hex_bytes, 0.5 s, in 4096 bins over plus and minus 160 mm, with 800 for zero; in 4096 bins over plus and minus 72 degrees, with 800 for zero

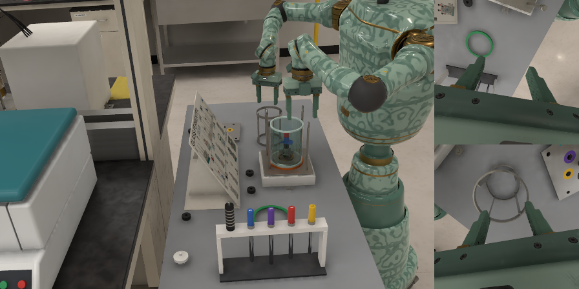R 157 799 1729, 1 100 0, -90 1 43, 59. L 228 663 1315, 0 99 -11, 100 0 5, 70. Base. Camera 982, -3 50 87, 100 6 0

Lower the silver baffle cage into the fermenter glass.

8347BD8CE8038008157581998B77BE7DE8626C65D3800800800
